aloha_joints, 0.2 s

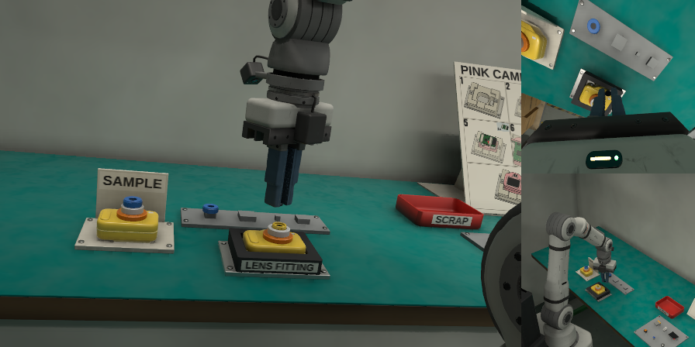R joints -1 8 127 0 44 -14, 440 9 72, 0 0 -100, 27 -96 0, 11. Torso joints 373. Camera -88 339 262, 84 -48 -25, -46 -88 12
[-0.021, 0.145, 2.222, 0.003, 0.777, -0.250, 0.10, 0.373]

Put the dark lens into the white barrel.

[-0.068, 0.096, 2.291, 0.009, 0.762, -0.207, 0.07, 0.373]
